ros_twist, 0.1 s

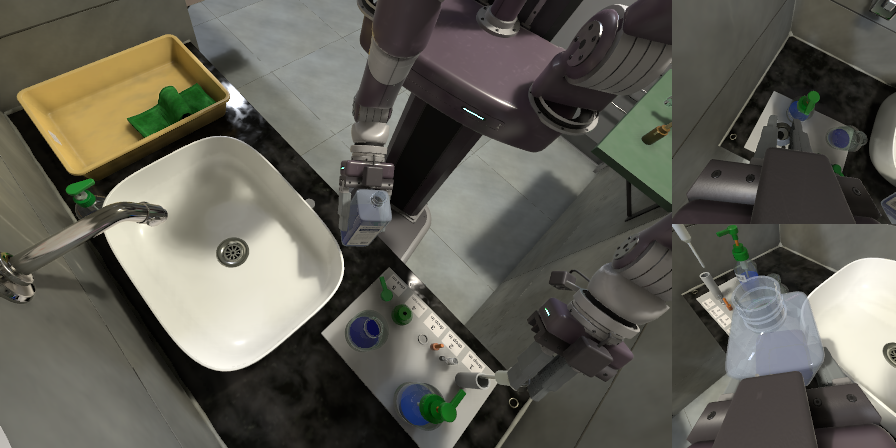R 394 25 905, 66 49 -57, 65 -75 11, 67. L 492 360 1004, 64 8 -77, 12 -99 0, 20. Base. Camera 679 83 1476, -40 -16 -90, -59 79 13

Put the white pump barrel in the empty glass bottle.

right_twist: {linear: {x: -0.037, y: -0.055, z: -0.198}, angular: {x: 0.26, y: 0.17, z: -0.32}}
right_gripper: {position: 0.062}
left_twist: {linear: {x: 0.056, y: -0.221, z: 0.040}, angular: {x: 0.01, y: 0.04, z: -0.08}}
left_gripper: {position: 0.018}
cmd_vel: {linear: {x: 0.000, y: 0.000}, angular: {z: 0.00}}
